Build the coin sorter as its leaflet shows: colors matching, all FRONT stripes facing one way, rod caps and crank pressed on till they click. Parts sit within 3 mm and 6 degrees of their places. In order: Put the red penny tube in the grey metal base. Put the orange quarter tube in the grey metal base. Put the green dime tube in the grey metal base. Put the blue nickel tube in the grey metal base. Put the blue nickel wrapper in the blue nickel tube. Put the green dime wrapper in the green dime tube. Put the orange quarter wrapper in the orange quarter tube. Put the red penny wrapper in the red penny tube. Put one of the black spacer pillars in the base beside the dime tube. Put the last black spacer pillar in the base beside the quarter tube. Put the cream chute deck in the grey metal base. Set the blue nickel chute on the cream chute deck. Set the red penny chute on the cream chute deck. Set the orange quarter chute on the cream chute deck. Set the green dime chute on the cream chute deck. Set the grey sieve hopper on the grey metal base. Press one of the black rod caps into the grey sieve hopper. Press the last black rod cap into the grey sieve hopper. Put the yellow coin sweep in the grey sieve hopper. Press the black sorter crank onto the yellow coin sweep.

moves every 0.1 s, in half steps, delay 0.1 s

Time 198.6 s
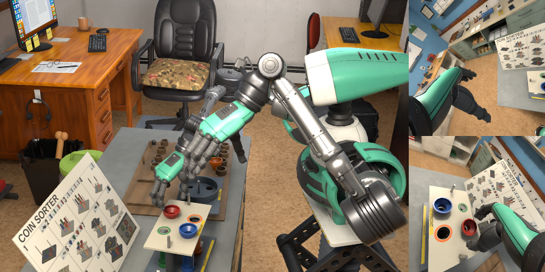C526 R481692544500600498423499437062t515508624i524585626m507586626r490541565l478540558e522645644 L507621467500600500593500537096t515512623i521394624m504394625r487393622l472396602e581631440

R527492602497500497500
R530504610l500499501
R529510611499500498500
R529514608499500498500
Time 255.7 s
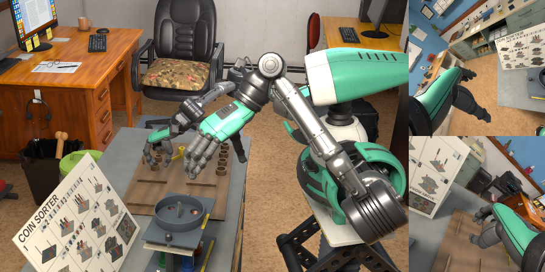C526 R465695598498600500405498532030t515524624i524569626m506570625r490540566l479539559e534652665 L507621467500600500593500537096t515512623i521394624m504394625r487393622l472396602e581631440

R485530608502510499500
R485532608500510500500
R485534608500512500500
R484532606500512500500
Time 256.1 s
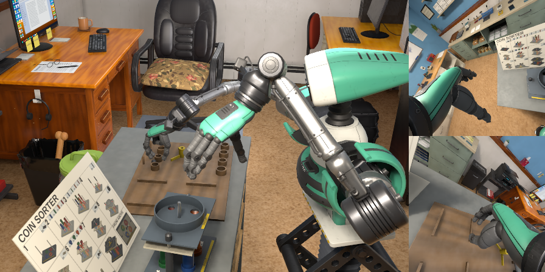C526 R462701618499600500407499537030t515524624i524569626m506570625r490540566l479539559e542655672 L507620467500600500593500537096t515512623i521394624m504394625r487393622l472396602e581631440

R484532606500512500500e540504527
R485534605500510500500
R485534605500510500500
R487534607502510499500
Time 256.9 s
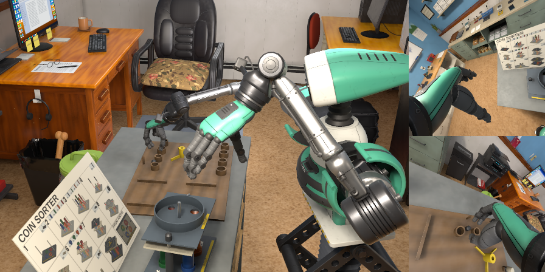C526 R454718663500600499415501552030t515524624i524569626m506570625r490540566l479539559e556660681 L507620467500600500593500537096t515512623i521394624m504394625r487393622l472396602e581631440

R496544529
R499530508
R500514500
R502506499
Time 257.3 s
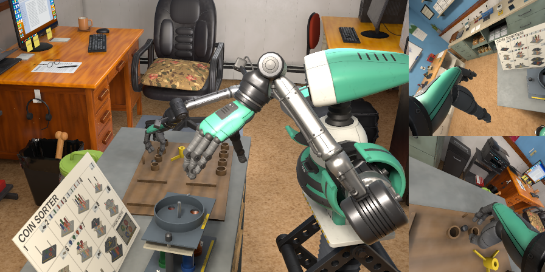C526 R454725667501600499416501554030t515524624i524569626m506570625r490540566l479539559e556661681 L507620467500600500593500537096t515512623i521394624m504394625r487393622l472396602e581631440

R500502500
hold
hold
hold
hold
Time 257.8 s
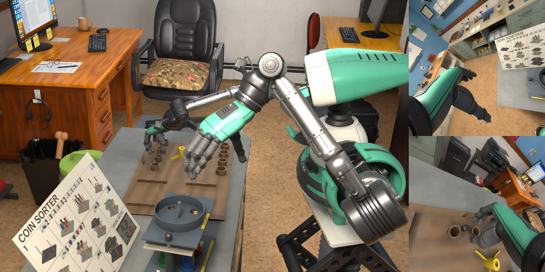C526 R454725667500600499416501554030t515524624i524569626m506570625r490540566l479539559e556661681 L507620467500600500593500537096t515512623i521394624m504394625r487393622l472396602e581631440

R498506494500502500500
R495516491
R492528491
R492534491e485502491
R496532493e486500493
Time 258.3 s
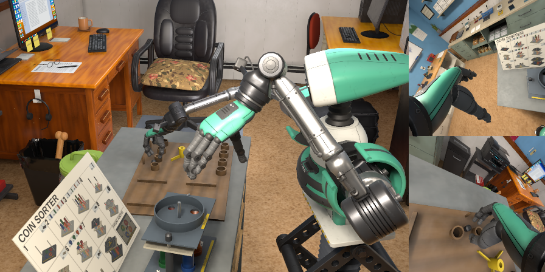C526 R453728666500600499416501555030t515524624i524569626m506570625r490540566l479539559e554662680 L507620467500600500593500537096t515512623i521394624m504394625r487393622l472396602e581631440

R499524498
hold
hold
hold
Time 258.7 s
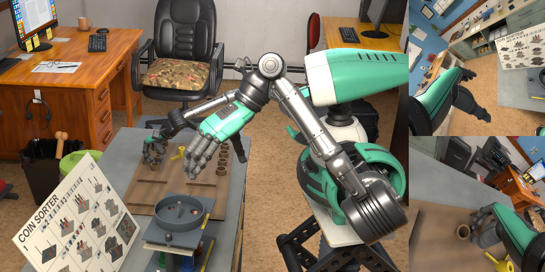C526 R452734665501600499416501555030t515524624i524569626m506570625r490540566l479539559e552662679 L507621467500600500593500537096t515512623i521394624m504394625r487393622l472396602e581631440

hold
R500500500t500504500i500494500m500496500
hold
Rt500504500i500494499m500496500
Rt500504500i500494499m500496500
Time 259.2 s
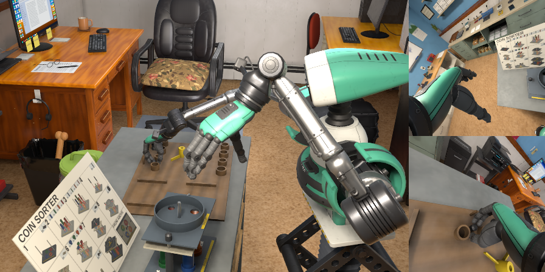C526 R452734665500600499416501555022t515528624i524564625m506566625r490540566l479539559e552662679 L507620467500600500593500537096t515512623i521394624m504394625r487393622l472396602e581631440

Rt500504500i500495500m500496500
Rt500504500m500496500
Rt500504500i500496500m500496500
Rt500499500i499500500m500496500
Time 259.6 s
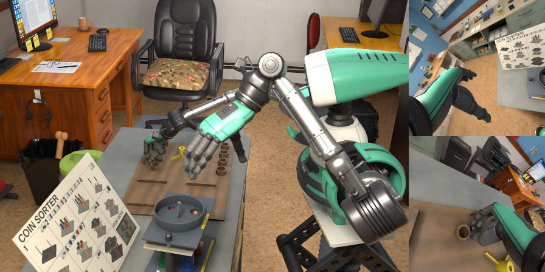C526 R452734665500600499416501555015t515531624i524560626m506562625r490540566l479539559e552662679 L507620467500600500593500537096t515512623i521394624m504394625r487393622l472396602e581631440

Rm500496501
Rm500496501
Rm500495500
Rm500494499
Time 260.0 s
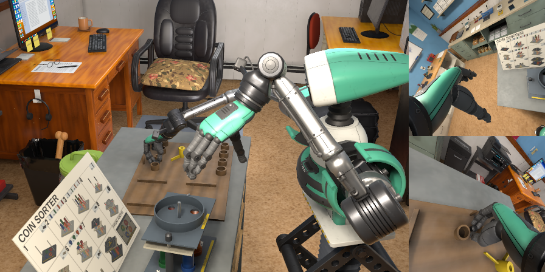C526 R452734665500600499416501555014t515530624i523560626m506557626r490540566l479539559e552662679 L507620467500600500593500537096t515512623i521394624m504394625r487393622l472396602e581631440

Rt500504500i500498500m500498499
Rt500509498i500496499m500498498r500500498l500501499
Rt500510498r500500497l500500497
Rm500497498
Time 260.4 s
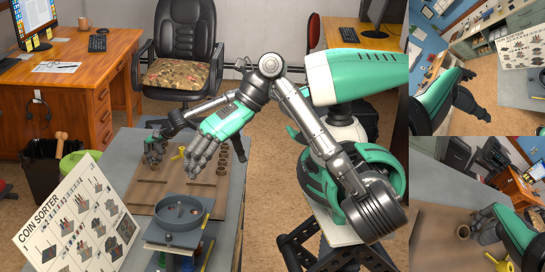C526 R452734665500600499416501555011t515531624i524559626m507555625r490541565l479539558e552662679 L507620467500600500593500537096t515512623i521394624m504394625r487393622l472396602e581631440

R500494500t501509497i499496498m499495498r500500497l501500497
R502482499t501510497i499495498r500500497
R502464490498500501500l501501498
R507444476498498501500r499500497l500500498
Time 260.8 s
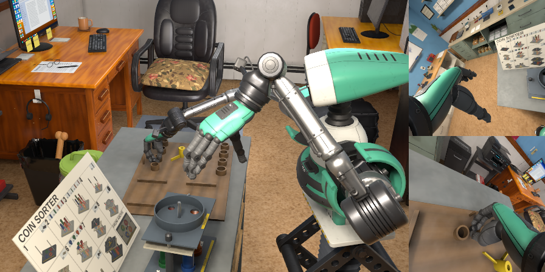C526 R452730664500600499416500555010t515532624i524559625m506555625r491540561l479539555e553662679 L507620467500600500593500537096t515512623i521394624m504394625r487393622l472396602e581631440

R516436453500494500500i499494498l500500498
R525440430500492500500t501510497r500500497l500500498
R530448411500492500500t501512497i499493498m500495498r500501497l500501498
R532452404500494500500t501514496
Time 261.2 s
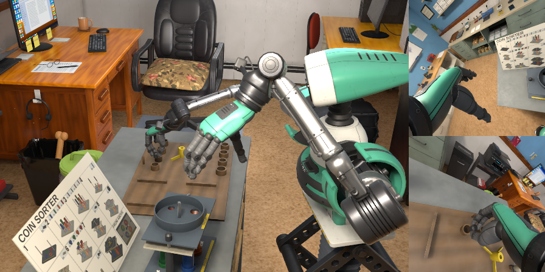C526 R457718651499600499414500551009t515533624i524559625m506554625r490541558l479540552e555660680 L508620467500600500593500537096t515512623i521394624m504394625r487393622l472396602e581631440

R531452402500492497500i498492497m500494497l500501499
R532454404500492497500t502515495i498491497m500493497r500501499l500501499e477484488
R533452401499492498500
R533454401500492500500
